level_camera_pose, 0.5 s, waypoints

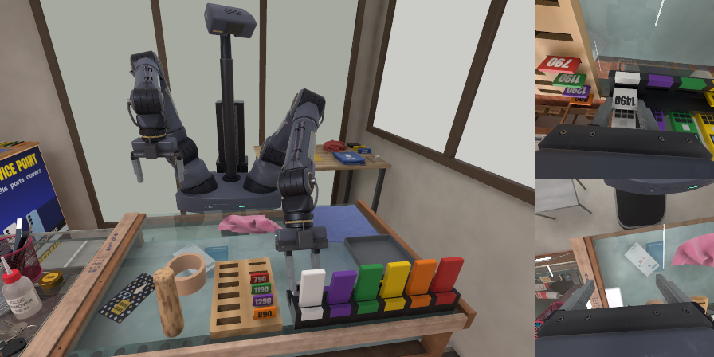R -320 304 690, 0 100 0, 100 0 8, 110. L 88 425 404, 8 82 -57, 99 0 14, 43. Base. Camera 1405, 1 40 92, 100 -2 0
R420576423500600500600500508110 L522606351508582443599500514043 B500500500

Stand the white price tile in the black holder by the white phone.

L522609351508582443599500513039
